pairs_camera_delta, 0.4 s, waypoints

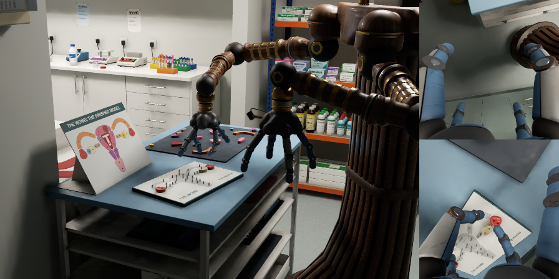R -20 47 2243, -2 96 29, 72 21 -66, 37, tips 0 -29 179, 144 0 159, 0 28 179, -144 0 159. L 215 81 1626, -1 96 29, -16 -28 95, 195, tips 0 110 179, 110 0 179, 0 -110 179, -110 0 179. Base. Camera 774, 1 -96 -29

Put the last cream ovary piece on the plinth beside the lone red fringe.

R: position x=+13 y=-43 z=+142 rotation rx=-0.1 ry=+14.7 rz=+4.1 grip=+1 thumb thumb_x=+0 thumb_y=+1 thumb_z=+0 index index_x=+2 index_y=+0 index_z=-1 middle middle_x=+0 middle_y=-1 middle_z=+0 ring ring_x=-2 ring_y=+0 ring_z=-2 | L: position x=+0 y=-1 z=+0 rotation rx=-0.1 ry=+0.0 rz=+0.0 | base forward=+0 left=+0 turn_left=+0.0
